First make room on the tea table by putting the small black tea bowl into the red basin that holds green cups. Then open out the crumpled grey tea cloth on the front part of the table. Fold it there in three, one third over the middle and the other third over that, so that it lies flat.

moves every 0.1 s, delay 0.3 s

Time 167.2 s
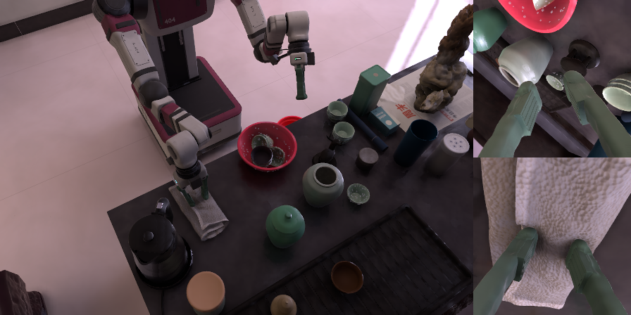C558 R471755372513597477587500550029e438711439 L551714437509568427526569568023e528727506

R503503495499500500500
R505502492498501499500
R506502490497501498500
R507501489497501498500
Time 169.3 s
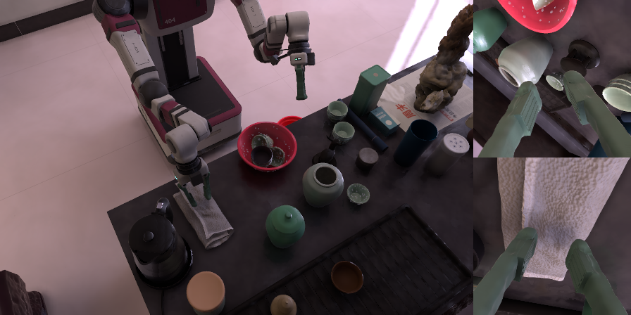C558 R473745369517593468588500548029e438710438 L551714437509568427526569568023e528727506

R474479531489500494500
R475479532489500494500
R475479531490500494500
R477481528491500495500
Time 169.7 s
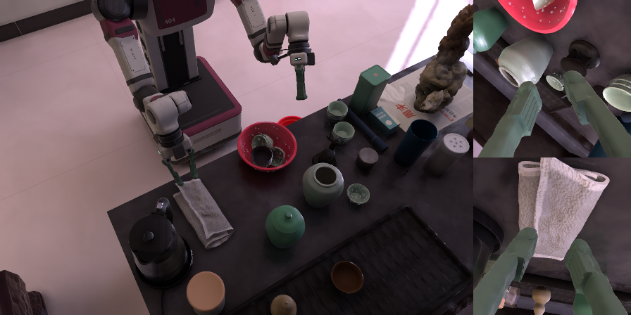C558 R463735381525585454588500548029e430725447 L551714437508568427526569568023e528727506

R481484524492500495500
R486489517494500497500
R491493510497500498500
R496497505499500499500
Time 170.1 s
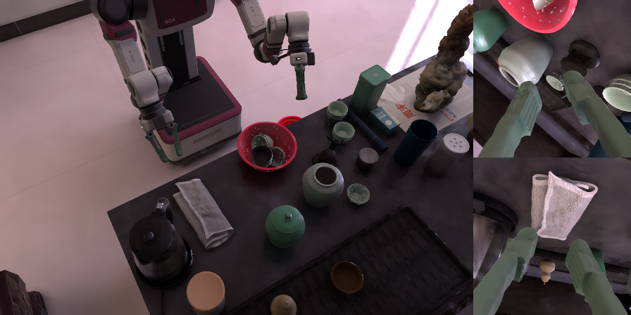C558 R452726394532574441588500548029e424734458 L551714437509568427526569568023e528727506

hold
R501500500
hold
hold
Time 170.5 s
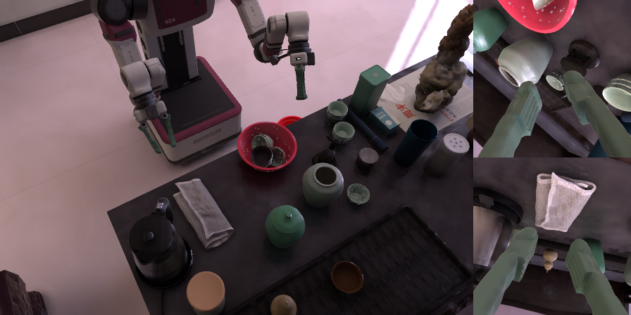C558 R449723398534571438588500548029e422737462 L551714437509568427526569568023e528727506

hold
R500500500500500500540 L500500500500500500540
R500500500500500500540 L500500500500500500540
R500500500500500500540 L500500500500500500540
R500500500500500500540 L500500500500500500540
R500500500500500500540 L500500500500500500540
R500500500500500500540 L500500500500500500540
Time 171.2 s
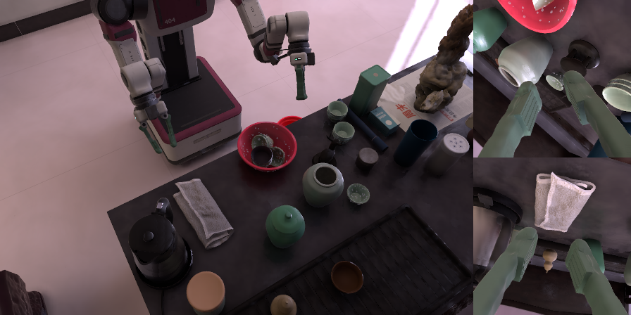C558 R449723398534571438588500548030e422736462 L551714437509568427526569568023e528727506

R500500500500500500540 L500500500500500500540
R500500500500500500533 L500500500500500500540
L500500500500500500533
hold
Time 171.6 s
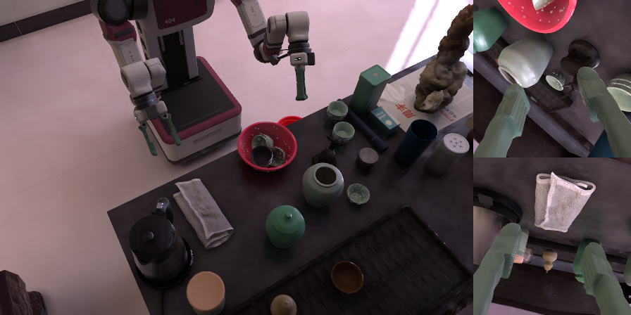C558 R449723398534571438588500548061e422736462 L551714437509568427526569568052e528727506

hold
hold
hold
hold
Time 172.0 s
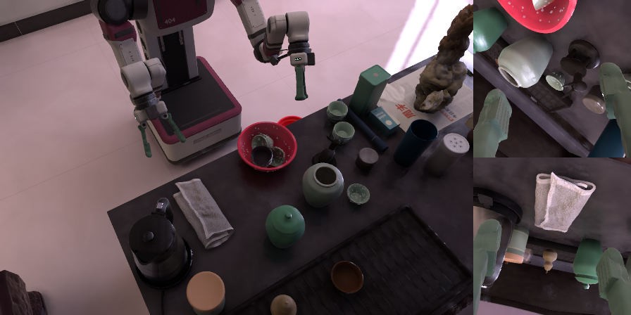C558 R449724398534571438588500548090e422736462 L551714437509568427526569568088e528727506

hold
hold
hold
hold
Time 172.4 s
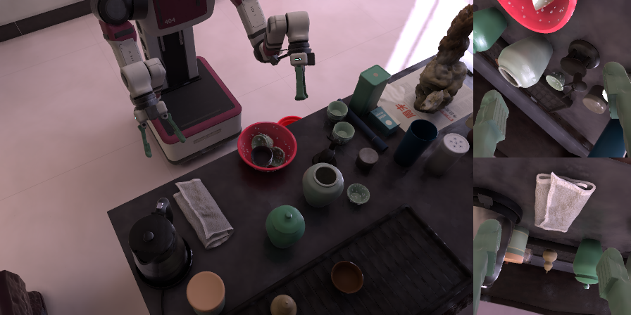C558 R449724398534571438588500548090e422736462 L551714437509568427526569568090e528727506

hold
hold
hold
hold
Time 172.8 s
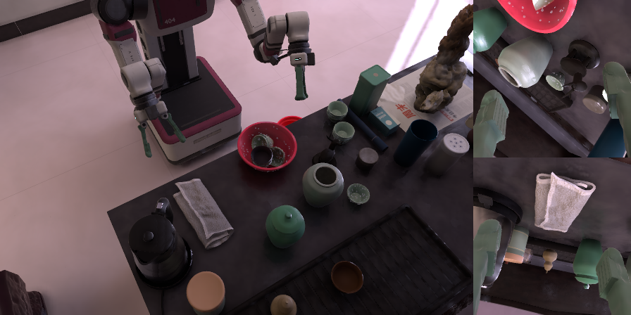C558 R449724398534571438588500548090e422736462 L551714437509568427526569568090e528727506

done
